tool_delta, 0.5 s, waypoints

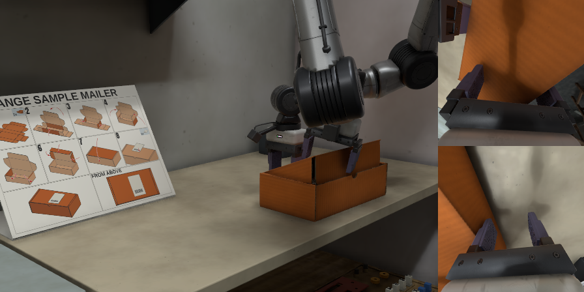R 166 335 1383, -1 100 0, -69 -1 72, 60. L 246 280 1248, -15 98 16, 88 21 -44, 94. Base. Camera 1193, 0 20 98, 100 1 0

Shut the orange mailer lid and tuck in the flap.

R500499500500500500501 L492520505468488499499 B500500500
